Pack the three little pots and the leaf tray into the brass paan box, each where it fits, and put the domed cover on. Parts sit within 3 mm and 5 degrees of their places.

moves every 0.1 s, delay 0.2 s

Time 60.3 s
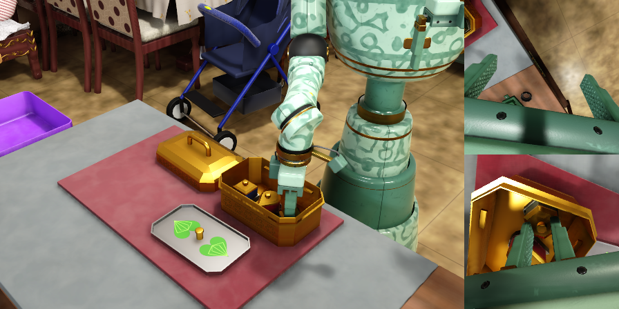C534 R530671452499600500481500402024e544616524 L600600469500600501600500506110e671543472

R465474495500500500518
R455485494
R449496493
R448505493
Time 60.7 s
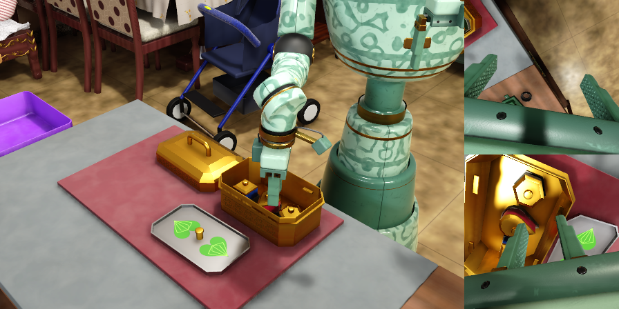C534 R519660451499600499481499402042e536615522 L600600469500600501600500506110e672543472

R449510493
R451515493500500501500
R454519494
R468520496500500501500
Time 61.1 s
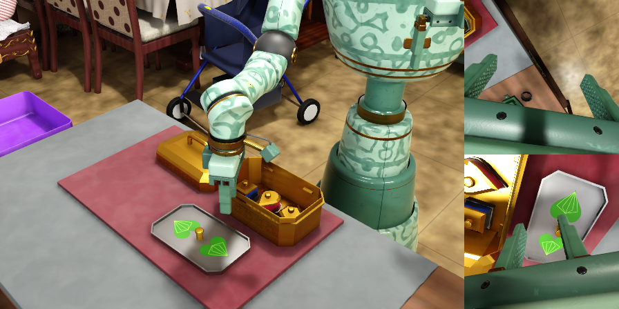C534 R496663447499600500481500402042e525611515 L600600469500600501600500506110e672543472

R483518497
R493511499
hold
hold
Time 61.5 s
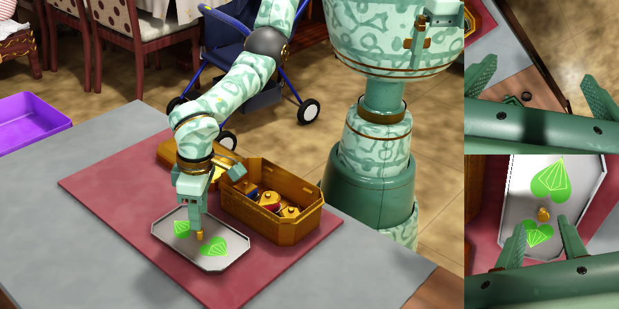C534 R484671445499600501481500402042e520607508 L600600469500600501600500506110e672543472

hold
hold
R501500500
hold
R501500500
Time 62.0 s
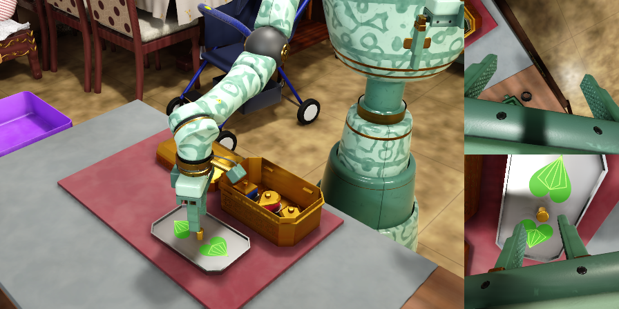C534 R484672445498600500481500402042e520606508 L600600469500600501600500506110e671543472

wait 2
R500509501
R500519501501500499500
R500520500
R499516500500500500488e505495490
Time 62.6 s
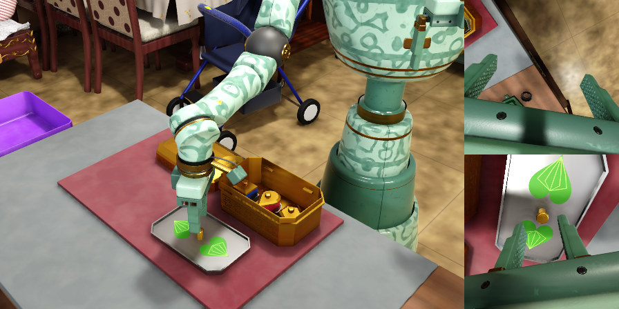C534 R484673445498600500481500402042e520606507 L600600469500600501600500506110e671543472

R500510500
R501504500
hold
hold
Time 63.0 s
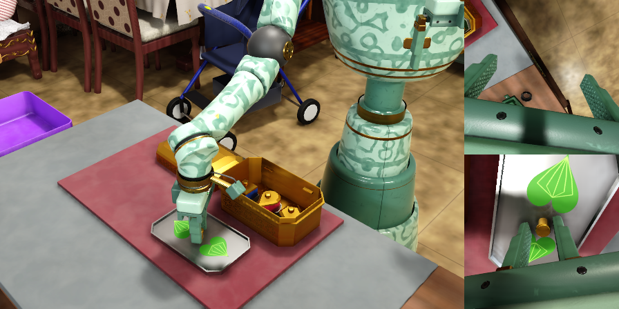C534 R484681445500600501481501402030e521604503 L600600469500600501600500506110e671543472

R500500501500500500470
hold
hold
hold
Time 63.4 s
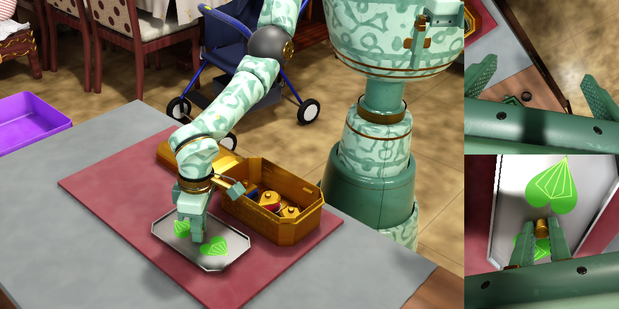C534 R484681445499600501481501402017e521604503 L600600469500600501600499506110e671543472

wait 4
R499500501
hold
hold
hold
R499490500
R499478501
R500464501
R503454502500501500500
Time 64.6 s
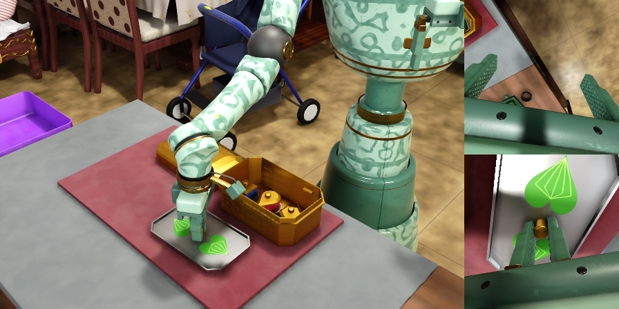C534 R484680445499600501481501402017e521605504 L600600469500600501600499506110e672543472

R510452506
R520458511500501500500
R532475517500502499500
R542491522501502499500
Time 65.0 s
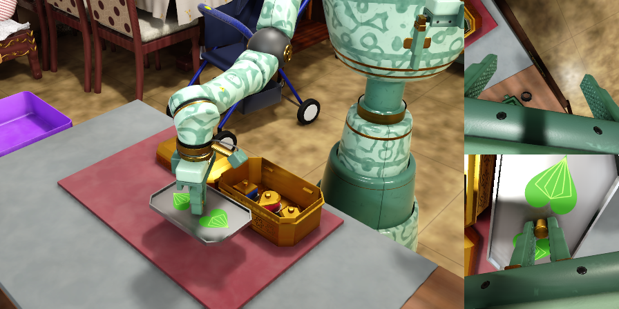C534 R486661447499600501480500402017e521608510 L600600469500600501600499506110e671543472

R545503524
R543509523501501500500
R534510519
R523508513500501499500
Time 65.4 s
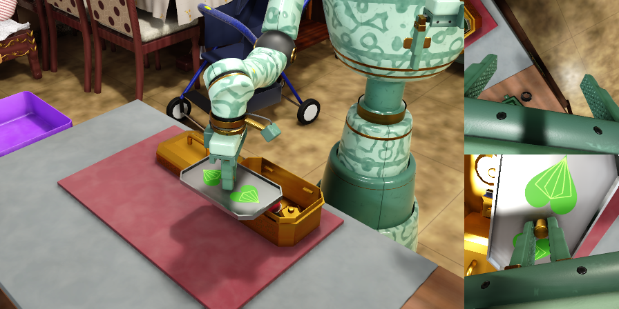C534 R502656455499600501478500402017e527614522 L600600469501600501600499506110e671543472

R511504506
R503501502
hold
hold
